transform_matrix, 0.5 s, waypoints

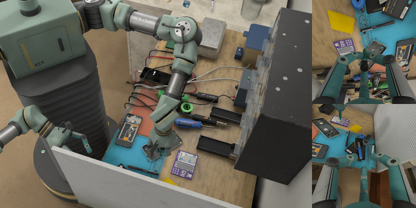R 411 -29 141, 71 50 -50, 49 -86 -15, 36, tips 0 -26 146, 23 13 147, -22 12 146. L 518 241 125, 0 0 -100, -48 -88 0, 6, tips 0 14 146, 10 -5 147, -8 -3 146. Base. Camera 1015 -79 1259, -50 29 -82, 48 87 1
right matrix: 0.505 0.494 0.708 0.411 0.144 -0.857 0.495 -0.029 0.851 -0.148 -0.504 0.141; gripper: 0.036; thumb: 0.000 -0.026 0.146; index: 0.023 0.013 0.147; middle: -0.022 0.012 0.146
left matrix: 0.877 -0.481 0.000 0.518 -0.481 -0.877 0.003 0.241 -0.001 -0.003 -1.000 0.125; gripper: 0.006; thumb: 0.000 0.014 0.146; index: 0.010 -0.005 0.147; middle: -0.008 -0.003 0.146
base: 0.000 0.000 0.000

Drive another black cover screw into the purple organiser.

right matrix: 0.505 0.494 0.708 0.411 0.143 -0.857 0.496 -0.030 0.851 -0.149 -0.503 0.141; thumb: 0.000 -0.025 0.146; index: 0.022 0.013 0.146
left matrix: -0.139 -0.990 -0.001 0.541 -0.990 0.139 0.002 0.251 -0.001 0.001 -1.000 0.122; gripper: 0.035; thumb: -0.001 -0.019 0.122; index: -0.021 0.018 0.117; middle: 0.021 0.020 0.117
